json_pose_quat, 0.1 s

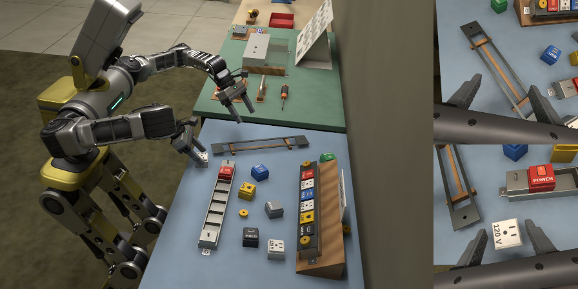R 373 77 861, 63 13 -76, 21 -98 0, 64. L 492 251 946, 60 -23 -77, -35 -94 0, 79. Base. Camera 705 -1039 1747, -19 79 -58, 97 25 1
{"right": {"position": [0.373, 0.077, 0.861], "rotation": [0.035, -0.934, -0.098, -0.341], "gripper": 0.064}, "left": {"position": [0.492, 0.251, 0.946], "rotation": [0.063, 0.924, -0.169, 0.337], "gripper": 0.079}, "base": [0.000, 0.000, 0.000]}

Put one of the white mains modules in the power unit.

{"right": {"position": [0.373, 0.077, 0.855]}}
